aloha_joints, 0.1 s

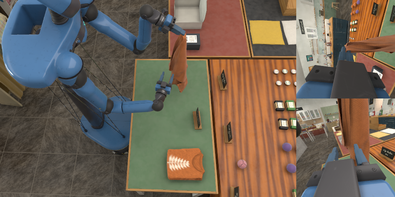R joints 1 8 96 84 -76 -75, 545 -10 361, 28 96 -3, 96 -28 0, 52. L joints -15 46 128 0 -112 -90, 614 75 662, 85 -23 -47, -45 12 -88, 4. Torso joints 819. Base. Camera 508 -812 1699, -6 43 -90, 100 3 -5
[-0.254, 0.794, 2.241, 0.006, -1.953, -1.574, 0.04, 0.019, 0.131, 1.683, 1.470, -1.318, -1.314, 0.55, 0.819, 0.000, 0.000, 0.000]

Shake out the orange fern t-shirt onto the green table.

[-0.254, 0.794, 2.241, 0.007, -1.953, -1.574, 0.07, -0.028, 0.131, 1.683, 1.453, -1.258, -1.308, 0.55, 0.819, 0.000, 0.000, 0.000]
